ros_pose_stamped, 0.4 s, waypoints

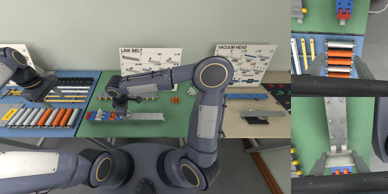R 309 117 86, 0 0 -100, -100 0 0, 55. L 320 439 191, 0 0 -100, -100 4 0, 67. Base. Head 0 53. Camera 46 2 591, 60 0 -80, 0 -100 0
right_pose: {position: {x: 0.3093, y: 0.1165, z: 0.0859}, orientation: {x: -0.706, y: 0.708, z: 0.002, w: 0.001}}
right_gripper: {position: 0.0549}
left_pose: {position: {x: 0.3198, y: 0.4387, z: 0.1906}, orientation: {x: 0.691, y: -0.723, z: -0.001, w: 0.001}}
left_gripper: {position: 0.0666}
base: {forward: 0.0000, left: 0.0000, turn_left: 0.000}
head: {pan: 0.000, tilt: 0.925}

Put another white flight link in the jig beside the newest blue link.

right_pose: {position: {x: 0.3086, y: 0.1147, z: 0.0858}, orientation: {x: -0.705, y: 0.709, z: 0.002, w: 0.001}}
right_gripper: {position: 0.0436}
left_pose: {position: {x: 0.3198, y: 0.4385, z: 0.1902}, orientation: {x: 0.692, y: -0.722, z: -0.002, w: 0.001}}
base: {forward: 0.0003, left: 0.0000, turn_left: 0.001}
head: {pan: 0.003, tilt: 0.923}
